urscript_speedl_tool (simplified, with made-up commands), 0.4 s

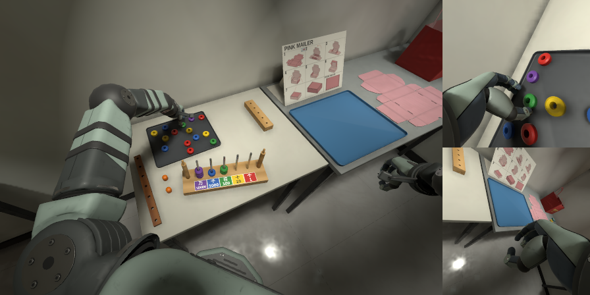R 438 455 214, 0 100 0, 48 0 88, 9, tips 15 24 91, 15 55 91, 5 37 62, -9 34 55. L -196 646 623, 0 100 0, 5 0 -100, 41, tips 13 -12 105, 20 -66 106, 5 -66 105, -8 -34 56. Base. Head 21 54. Camera 692, 0 81 58, 100 0 0

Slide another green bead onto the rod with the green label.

right: speedl(in_tool([0.000, 0.000, 0.000, 0.00, 0.00, 0.00]), a=5)
right: rq_move(226)
right: set_thumb([0.000, 0.000, 0.000])
right: set_index([0.000, 0.000, 0.000])
right: set_middle([0.000, 0.000, 0.000])
right: set_ring([0.000, 0.000, 0.000])
left: speedl(in_tool([0.001, 0.003, 0.029, 0.01, 0.00, 0.00]), a=5)
left: rq_move(125)
left: set_thumb([0.000, 0.000, 0.000])
left: set_index([0.000, 0.000, 0.000])
left: set_middle([0.000, 0.000, 0.000])
left: set_ring([0.000, 0.000, 0.000])
set_base([0.000, 0.000, 0.000])
set_head([0.00, 0.00])
